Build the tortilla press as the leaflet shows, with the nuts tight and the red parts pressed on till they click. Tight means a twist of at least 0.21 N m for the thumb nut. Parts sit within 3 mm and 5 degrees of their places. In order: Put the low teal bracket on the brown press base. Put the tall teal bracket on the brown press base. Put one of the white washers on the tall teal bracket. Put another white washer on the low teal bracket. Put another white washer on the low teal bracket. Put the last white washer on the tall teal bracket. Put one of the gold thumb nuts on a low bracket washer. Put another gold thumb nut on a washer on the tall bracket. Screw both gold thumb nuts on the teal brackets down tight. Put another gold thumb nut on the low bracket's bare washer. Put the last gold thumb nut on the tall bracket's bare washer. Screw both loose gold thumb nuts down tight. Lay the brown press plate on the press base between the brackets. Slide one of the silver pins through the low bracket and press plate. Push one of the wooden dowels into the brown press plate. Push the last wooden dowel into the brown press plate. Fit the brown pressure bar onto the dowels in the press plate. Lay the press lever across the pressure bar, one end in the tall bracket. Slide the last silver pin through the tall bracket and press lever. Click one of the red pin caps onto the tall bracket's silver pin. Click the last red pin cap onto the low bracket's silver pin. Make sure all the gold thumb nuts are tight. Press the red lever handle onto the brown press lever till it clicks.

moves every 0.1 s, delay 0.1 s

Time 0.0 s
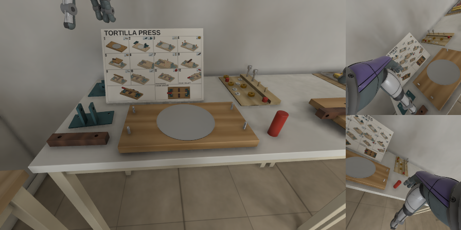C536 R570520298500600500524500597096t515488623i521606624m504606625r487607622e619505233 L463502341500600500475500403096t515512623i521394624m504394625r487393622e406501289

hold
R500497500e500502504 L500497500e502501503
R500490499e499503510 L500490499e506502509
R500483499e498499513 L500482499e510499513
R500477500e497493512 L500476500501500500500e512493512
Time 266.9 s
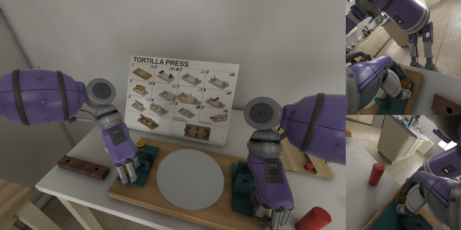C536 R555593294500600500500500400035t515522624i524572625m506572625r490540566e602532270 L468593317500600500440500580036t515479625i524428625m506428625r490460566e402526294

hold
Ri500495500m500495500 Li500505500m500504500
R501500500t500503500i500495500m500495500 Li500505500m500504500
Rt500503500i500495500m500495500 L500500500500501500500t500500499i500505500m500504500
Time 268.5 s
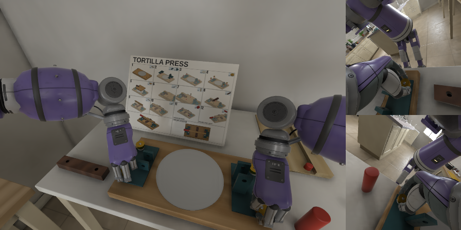C536 R555593294500600500471500404020t511528624i524562625m507565626r490540560e605532266 L468593317500600500466500594020t519472624i524437625m506437624r490460560e407527298

R498500500500518500500m499485494e508499491 L499500499500517500500r500499498
R497499500500517501500t511523493r500501498 L499499500500517500500t494477492r500499498
R497499501501518501500 L499500500500518501500
R497499501501518500500t514523493r500501499 L499500500500518501500
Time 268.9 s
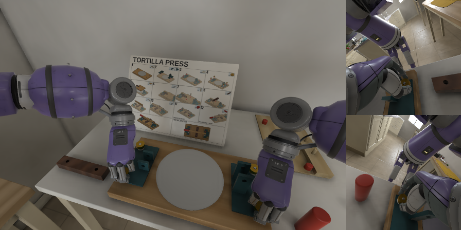C536 R555593294500600500447500415019t508529623i525562625m506564625r490541557e608532262 L468593317500600500491500600019t522471624i524437625m505438624r490458557e412526302

R499500501500518500500 L499499500500518500500t490478492r500499499
R500500501500519500500t514524492i497488496m499488495r500502499 L499500500500518500500
R500500500500518500500e509497487 L500500500500517500500t488479492i498512496e509496505
R500500500500514500500t516524492 L500500500500514500500
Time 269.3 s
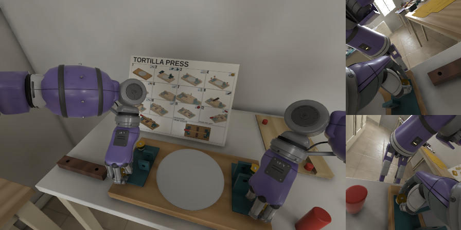C536 R554593294500600500427500432018t508529623i525562625m506563625r490543556e612533257 L468593317500600500516500599017t523470623i524438625m504438624r490457556e416526304

L500499500500508500500t485480492m502509496
Rt518523492i496486495m500491496
Lt483480492
Rt520524492
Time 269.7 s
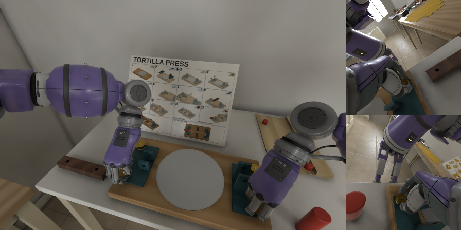C536 R554593294500600500422500438017t507530623i525563625m505561624r490544556e614532255 L468593317500600499525500597017t524470623i524438625m504437624r490457555e418525305

R501500500500500500500t511512497i498493498m500495498 L500500499500499500500t493490497i499505498m501505498
R501500500500497500500t500501500i501500500m500499500 L500500499500497500500t501500500i499500500m500501500
R501500499501494500500t500499500i500501500m500501500 L500499500500494500500t500501500i500499500m500499500
R501500499500491500500t500498500i500501500m500501500 L500500500500491500500t499501500i500498500m500498500
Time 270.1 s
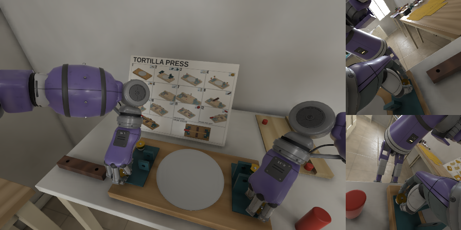C536 R554593294500600500424500435019t506529623i526564625m505562625r490544556e613532256 L468593317500600499521500598019t526471624i524437625m504437625r490457555e418525305

R501500499500480500500t501498500i499502500m500502500 L500500500501481501500t498502500i500498500m500497500
R501500499500464500500t501497500i500503500m500503500e482498523 L501500500501465501500t499502500i500497500m500497500e479500489
R501500500500453500500t504493501i499507500m501508500r500498504 L501500500500453500500t496506500i500492500m501493500r500501504
R500500500500450499500t506494501m501508500r500497506 L500500500500450499500t494505500i499493500r500501505
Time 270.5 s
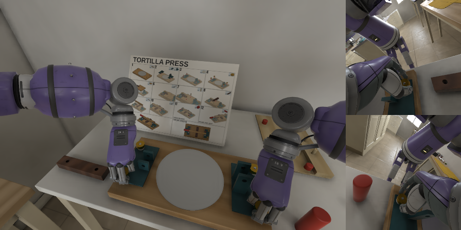C536 R555593294499600500464500407027t508525623i525568625m505567625r490543556e606532265 L468593317499600500473500596027t524474624i525433625m504432625r490457556e410526300

R500500500500460499500t506497501i499504500m501505500r500497507e481497520 L500500500500460499500t493504501i499496500r500501506e473501479
R500499500500481500500t504500500r500499506 L500499500500481499500t495501501m501499501r500501506
R500500500500495500500t503501500r500500504 Lt497501500r500501505
Rr500500503 Lt498500500
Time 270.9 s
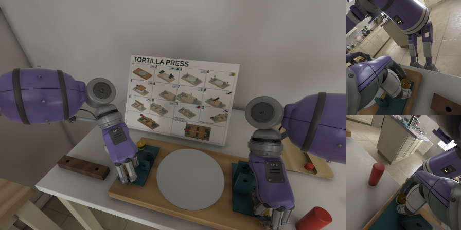C536 R555592294500600500500500400035t513522624i524572625m506572625r490540564e602531270 L468592317500600500440500580035t517478624i524428625m506428625r490459563e403526294

R500500500 L500501500500500500500r500501502
hold
hold
Rt500504500i499495500m500495500 Lt500495500i500504500m500506500
L499499499
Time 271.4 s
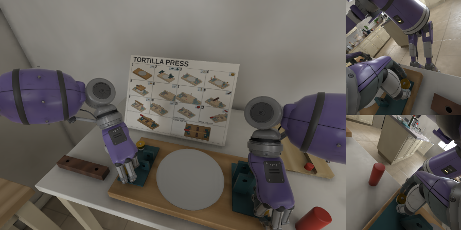C536 R555592294500600500500500400035t515522624i524572625m506572625r490540566e602531270 L468593317500600500440500580035t515478624i524428625m506428626r490460566e402526294

Rt500504500i500495500m500495500 Li500504500m500506500
R500500500500501500500t500504500i500495500m500495500 L500500500500501500500t500496500i500504500m500506500
Rt500504500i500495500m500495500 Lt500501500i500504500m500501499
Rt500499500i500495500m501500500 L500500500i500504500
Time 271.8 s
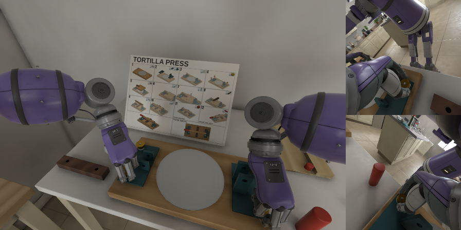C536 R555592294500600500499500400025t515526624i524566625m506566625r490540566e602531270 L468592317500600500440500580026t515474624i524433625m506434626r490460566e402526294

Rt500505499i500498499m500498499 Li500505500
Rt501515496i499494498m500493497r500500498 Lt500494499i500502499m500504499
Rt502523493i498491497m499489496r500500497 Lt501485497i499505498m500508498r500499498
R500500500500502500500t502518495i499492498m500491497 L500500500500502500500t501484496i499505498r500500497
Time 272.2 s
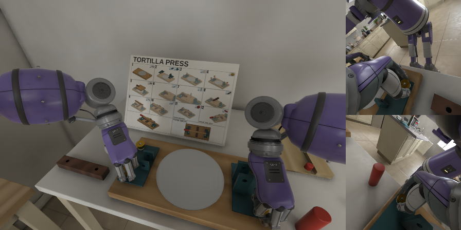C536 R555592294500600500499500400023t515527624i524564625m506565625r490540566e602531270 L468592317500600500441500581025t515475624i524436626m506434625r490460566e402526294

R499500500500507500500t502518495i499491498m500490497r500500497 L500500500500507500500t501483496i499507498m500509497
R499500500500512500500i499491497m500490496r500500497 L500500500500512500500t501483495i499508498r500500497
R499500500500516500500t502521494i498490497m499489496 L500500500500516500500m500509496r500500497
R499500500500517500500t504524492i498490496m499487495r500500497 L500500499500517500500
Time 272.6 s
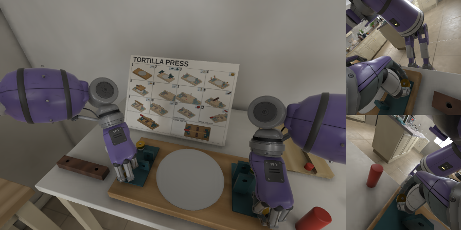C536 R555593294500600500489500401021t514528624i524563625m507565625r490540562e603532268 L468592317500600500449500586021t517473624i524437625m506436625r490460563e404526296

R499500500500517500500t506525491i498490496m499486494 L499500499500517500500t498481494i498508497m500510496r500500497
R498500500500518501500r500501497e508498491 L499500500500518500500t497478493i498509497m500510496e512497509
R498500500501518501500t509525492 L500500500500517500500t497476492i498510497m500511496r500499497
R498500500501518500500r500501498 L500499499500517501500t496477492
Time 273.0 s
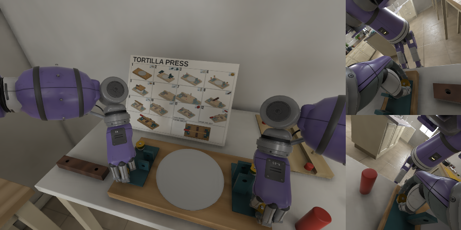C536 R555593294500600500461500408019t510529623i525562625m507565625r490541558e607532264 L468593317500600500476500597019t520472624i523437625m506437624r490460559e410526300

R497500501500517500500 L499500499500517501500t494477492r500499498
R498500501500518501500t513525492i496490497r500501499 L499500500500518500500t492476491m500509496r500499499
R499500500500518500500t513524492i496488496 L499500500500518500500
R499500500500517500500 L499500500500517500500t489477492r500499499e509496505
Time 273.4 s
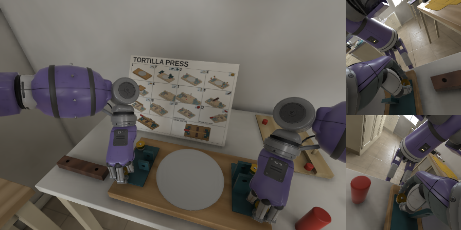C536 R555593294500600500441500419019t509530624i525563625m507564625r490542556e610533260 L468593317500600500498500600018t523471624i523437625m506439624r490458557e414526303

R499500500500518500500t516524491r500501499 L498500500500518500500
R500500500500517500500 L499499500500517500500t486478492r500499499
R500500500500511500500t518525491i497487496 L500500500500511501500t485479492
L501500500500504500500t484479492i500507497m500512495
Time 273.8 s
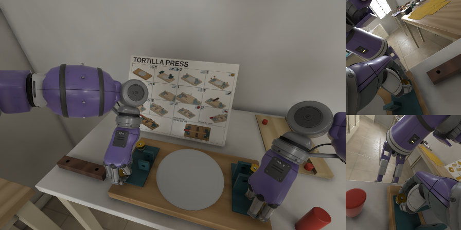C536 R554593294500600500424500436018t507530623i524563625m507563625r490543556e613533256 L467593317500600500523500597016t524470624i523440625m506437625r490457556e417525305

Rt519525491i497485495m499492496 L503499499
Ri497484494m499496498 Li500503499
Rt513519494i498488496m500498499 Lt494486495i499502499m500510496
Rt504506499i499496499m501500500 Lt496495499i500501500m500504499
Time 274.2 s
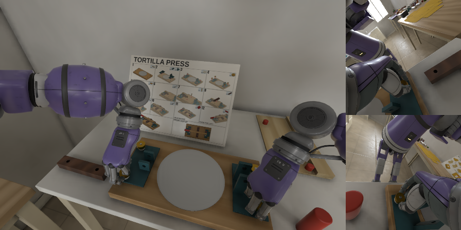C536 R554593295500600500421500438016t511530623i524564625m506557622r490543555e614533255 L467593317500600500526500597015t521469624i523442624m506436625r490457555e418525305

Rt500499500i500501500m501501501 Lt500501500i500499500m500499500
R503500496500500500500t500499500i500501500m500502500 Lt499501500i500499500
R503500497t501498500i500502500m500502500 Lt498502500i500498500m500498500
Rt502498500i500502500m500503500 Lt497502500i500498500m500498500
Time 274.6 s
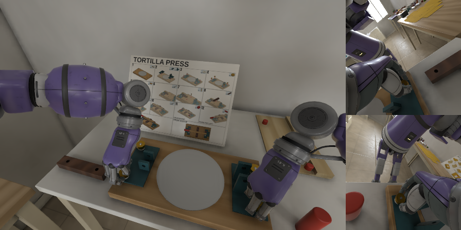C536 R554593294500600500421500439020t509528624i524566626m506559623r490543555e614533255 L467593317500600500526500596018t524471624i524440624m506435625r490457555e418525305

Rt503495500i500505500m500507501r500499502 Lt496506500i500493500m500494500r500501502
Rt505493500i500506499m500512501r500499505 Lt493508500i500489501m500494500r500501505
Rt506493501i500504500m500513502r500497506 Lt491508500r500503506
Rt503498501m500507501r500498507 Lt493504500r500502507
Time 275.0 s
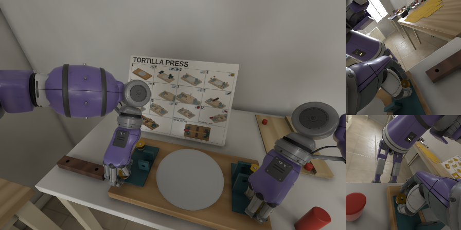C536 R554593294500600500421500439033t512522624i524571625m506569624r490542559e614533255 L467593317500600500526500596032t519477624i524431624m506429625r490458559e418525305

R500500500m500501501r500499505 Lt498501500m501499500r500501505
Rt500502500r500500504 Lt500499500r500500504
hold
hold
R500494500e501495499 L500493500
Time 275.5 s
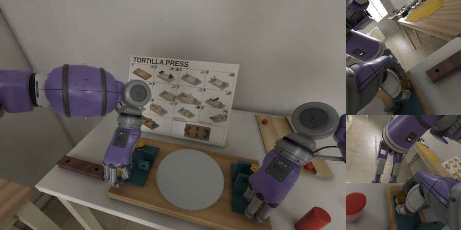C536 R554593294500600500421500439036t515521624i524572626m506573625r490540565e614533255 L467593317500600500526500597036t515479624i524428625m507428625r490460566e418525305

R500486500e500490501 L500484500500498500500
R500479500 L500477500500489500500
R500475500 L500473500500479500500e486489491
R500467500 L500475500500470500500e482489488
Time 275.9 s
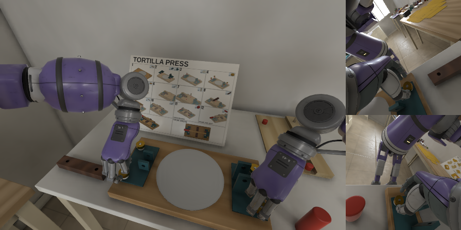C536 R554587294500600500421500439036t515521624i524572626m506572625r490540566e614530254 L467586317500600500519500598036t515479624i524428625m507428625r490460566e416523304

R500462500 L500480500500466500500e478493485
R500465500 L500482500500464500500e476496483
R500474500 L499484499499464500500e476499482
R500486500 L500485500500464500500e475500478
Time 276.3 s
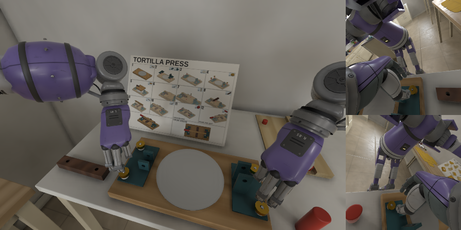C536 R554572294500600500421500439036t515521624i524572626m506572625r490540566e615524254 L467577317500600500470500596036t515479624i524428625m507428625r490460566e408519298

R499495500 L500486500500463500500e476500477
L500487500500464499500e476499475
R500500500 L500486500500464499500
L500485500500464500500
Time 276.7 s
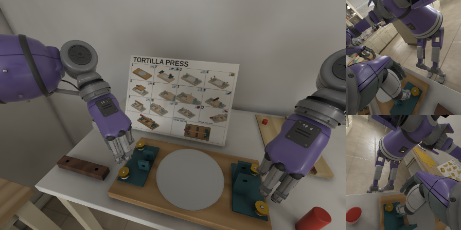C536 R554569294500600500421500439036t515521624i524572626m506572625r490540566e614522254 L467570317500600500424500565036t515479624i524428625m507428625r490460566e397519288

L500486500500464500500
L500485500500465500500
L500483500500468500500
L500489500500480499500
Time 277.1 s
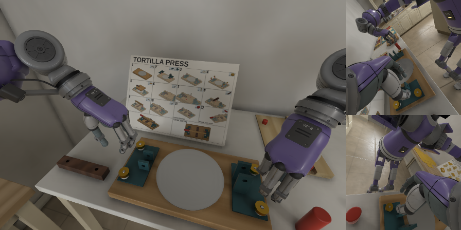C536 R554569294500600500421500439036t515521624i524572626m506572625r490540566e614522254 L468564317500600500401499517036t515479624i524428625m507428625r490460566e389521277

hold
hold
hold
B500500499
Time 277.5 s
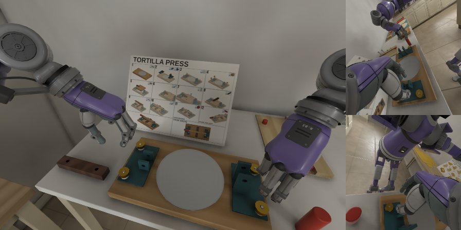C536 R554569294500600500421500439036t515521624i524572626m506572625r490540566e614522254 L468561317500600500400500499036t515479624i524428625m507428625r490460566e387522274

B502499493
B504498480
B507497465
B510496453
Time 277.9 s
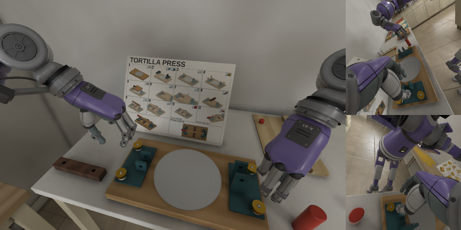C536 R554569294500600500421500439036t515521624i524572626m506572625r490540566e615522254 L468561317501600500400501499036t515479624i524428625m507428625r490460566e387522274

B513494442
B515493434
B515493429
B515493427
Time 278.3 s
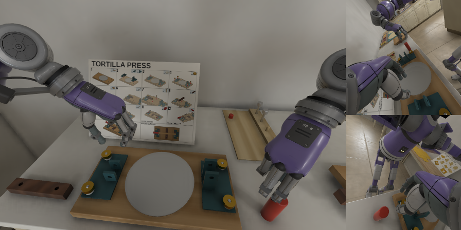C536 R554569294500600500421500439036t515521624i524572626m506572625r490540566e614522254 L468561317500600500400500499036t515479624i524428625m507428625r490460566e387522274

B515493429
B514493434
B513494441
B511495450
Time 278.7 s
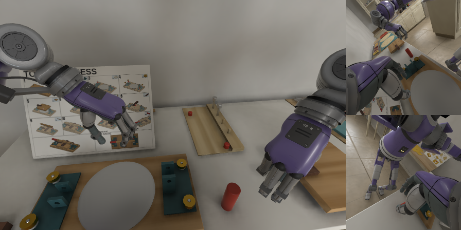C536 R554569294500600500421500439036t515521624i524572626m506572625r490540566e614522254 L468561317500600500400500499036t515479624i524428625m507428625r490460566e387521274

L499500499500500500500 B508497462
B505498476
B502499491
hold
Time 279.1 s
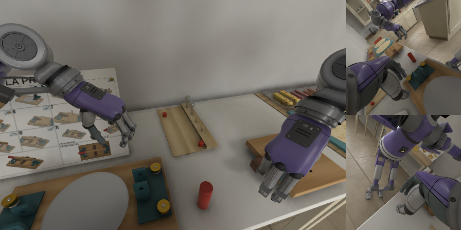C536 R554569294500600500421500439036t515521624i524572626m506572625r490540566e614522254 L467561317500600500400500499036t515479624i524428625m507428625r490460566e387521274

hold
hold
hold
hold
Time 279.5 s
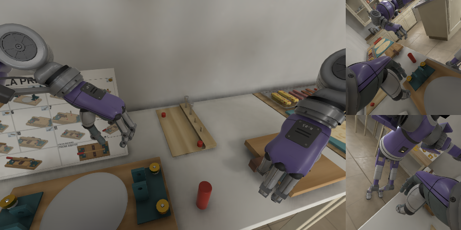C536 R554569294500600500421500439036t515521624i524572626m506572625r490540566e614522254 L467561317500600500400500499036t515479624i524428625m507428625r490460566e387522274

R514498500500509500500 L514502501500499500500t500506500i500493500m500493500
R528495501500520500500 L529505503500498500500t500512500i500487500m500488500
R538493502500528500500 L544508505500497500500t500516500i500483500m500484500
R543493502500534500500 L554510506500497500500t500518500i500482500m500483500
